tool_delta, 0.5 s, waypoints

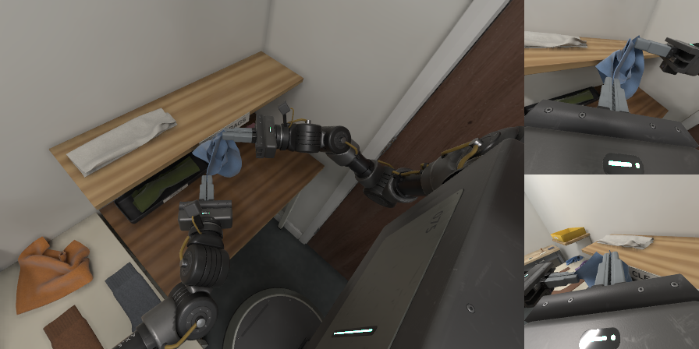R -28 469 438, -100 0 -5, -5 0 100, 2. L -67 523 327, -11 13 99, 99 0 11, 2. Camera 868, 11 82 56, 99 -13 0

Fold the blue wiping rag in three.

R500501500499501500515 L499500499502499500498
